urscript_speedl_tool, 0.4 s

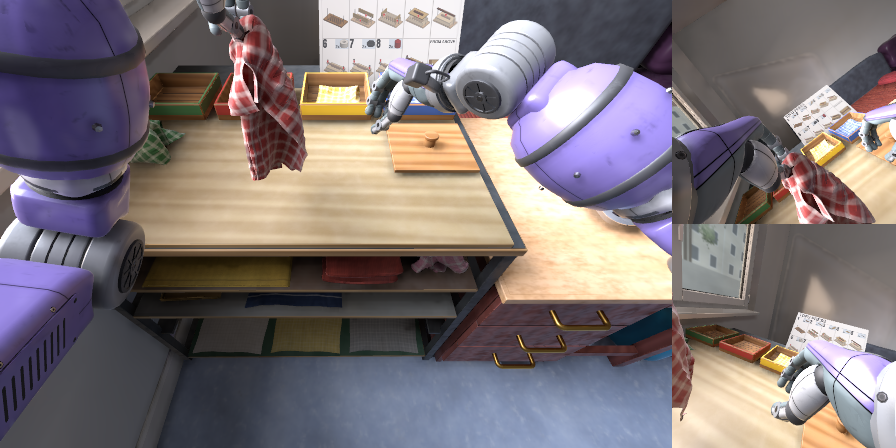R 67 262 454, -42 87 24, -8 -30 95, 22, tips 15 28 125, 21 66 125, 4 65 125, -13 66 122. L -114 113 387, 6 90 44, -12 44 -89, 0, tips 15 -48 120, 23 -58 126, 5 -56 124, -13 -51 122. Base. Head 0 50. Camera 435, 0 77 64, 100 0 0

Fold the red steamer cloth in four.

speedl(in_tool([0.021, -0.058, 0.017, -0.13, 0.41, 0.48]), a=5) # right
rq_move(195) # right
set_thumb([0.000, 0.000, 0.000]) # right
set_index([0.000, 0.000, 0.000]) # right
set_middle([0.000, 0.000, 0.000]) # right
set_ring([0.000, 0.000, 0.000]) # right
speedl(in_tool([0.000, 0.000, 0.000, 0.00, 0.00, 0.00]), a=5) # left
rq_move(255) # left
set_thumb([0.000, 0.000, 0.000]) # left
set_index([0.000, 0.000, 0.000]) # left
set_middle([0.000, 0.000, 0.000]) # left
set_ring([0.000, 0.000, 0.000]) # left
set_base([0.000, 0.000, 0.000])
set_head([0.00, 0.00])
